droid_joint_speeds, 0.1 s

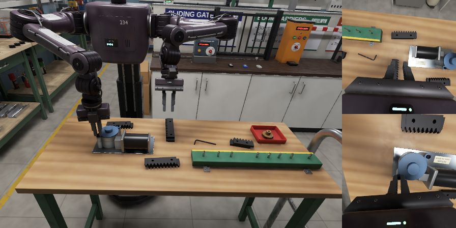R joints 97 12 -110 81 -73 9 147, 511 -31 83, 0 0 -100, -20 98 0, 8. L joints 103 68 -101 129 -77 -15 -30, 452 250 168, 37 0 -93, 0 -100 0, 22. Torso joints 779. Base. Camera 1147 228 587, -84 4 -54, 2 100 5

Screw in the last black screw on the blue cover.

[-0.01, 0.00, 0.01, 0.00, 0.00, -0.01, 0.04, 0.84, -0.01, 0.01, 0.00, 0.00, 0.01, -0.01, 0.00, 0.80, 0.003, 0.000, 0.000, 0.00]
